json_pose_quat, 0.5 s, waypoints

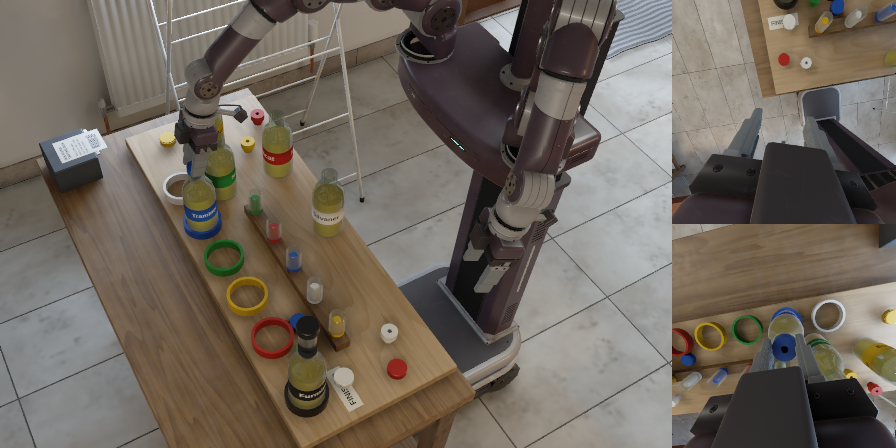R 608 -234 230, 21 1 -98, 0 -100 -1, 32. L 300 347 336, 19 -8 -98, -35 -94 1, 60. Base. Camera 985 925 1478, -35 -54 -77, -86 51 4
{"right": {"position": [0.608, -0.234, 0.230], "rotation": [0.003, -0.995, 0.002, -0.103], "gripper": 0.032}, "left": {"position": [0.300, 0.347, 0.336], "rotation": [0.021, 0.979, -0.177, 0.102], "gripper": 0.060}, "base": [0.000, 0.000, 0.000]}

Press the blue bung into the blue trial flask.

{"right": {"position": [0.608, -0.234, 0.229], "rotation": [0.004, -0.995, 0.002, -0.096], "gripper": 0.054}, "left": {"position": [0.305, 0.346, 0.336], "rotation": [0.021, 0.979, -0.177, 0.101]}}
